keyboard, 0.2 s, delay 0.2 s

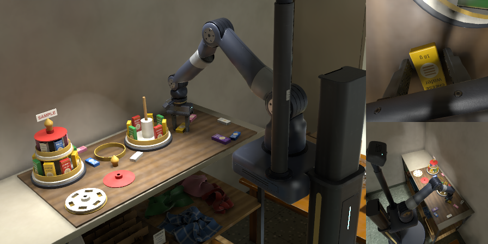R -63 867 1812, 0 100 0, -91 0 42, 50. Base. Camera 890, -3 42 91, 100 6 0

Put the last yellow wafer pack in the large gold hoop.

> d1 r14 w3 k5 e2
